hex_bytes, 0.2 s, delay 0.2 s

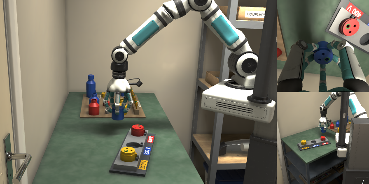R -74 459 1313, 0 100 0, -58 0 -81, 50, tips 0 -32 146, 31 -10 146, 20 28 146, -20 27 146, -31 -10 146. Base. Camera 581, 1 27 96, 100 -4 0

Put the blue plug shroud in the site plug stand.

9BE85A8037E87EDBA6C64800800800800800800800800800800800800800800800800800800
